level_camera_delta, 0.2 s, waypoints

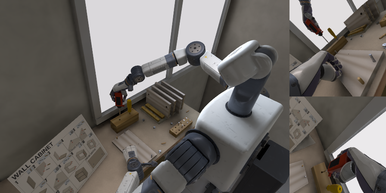R -127 784 906, -2 100 1, -99 -2 15, 36, tips 12 23 124, 21 73 125, 5 75 125, -12 69 121, -28 71 109. L -38 997 669, -10 90 42, 21 43 -88, 2, tips 15 -39 124, 24 -56 125, 6 -56 125, -10 -41 66, -21 -39 59. Base. Camera 1031, 2 64 77, 100 -4 0

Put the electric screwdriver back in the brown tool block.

R497505504500506500486t505533488i498481495m500487496r500500500l500500500 L499509499498501500521t498519503m500500500r500500499l500500500 B500499500
